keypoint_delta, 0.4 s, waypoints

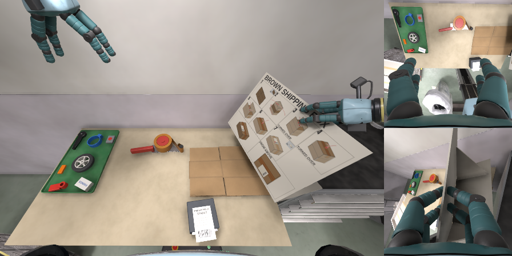R 368 324 327, -60 63 50, 80 54 28, 0, tips 19 -8 130, 19 4 129, -19 3 129, -19 -9 131. L -273 147 363, 0 100 0, 100 0 0, 112, tips 19 66 131, 19 -66 131, -19 -66 131, -19 66 131. Base. Head 0 50. Camera 753, 0 76 65, 100 0 0

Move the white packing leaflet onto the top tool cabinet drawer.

R655500503543498544552503533t500527482i500465471m500465470r500540467 L500500500500500499500500499 B500500500
